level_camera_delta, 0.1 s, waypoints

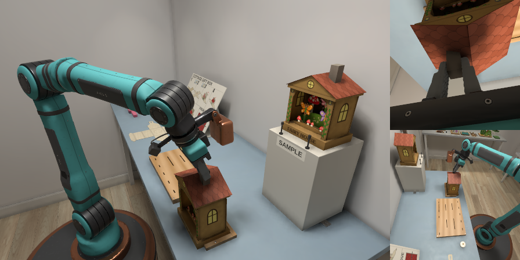R 9 385 528, 31 94 13, -42 1 91, 21. Camera 587, -2 44 90, 100 3 0

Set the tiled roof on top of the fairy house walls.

R500508500500500500494
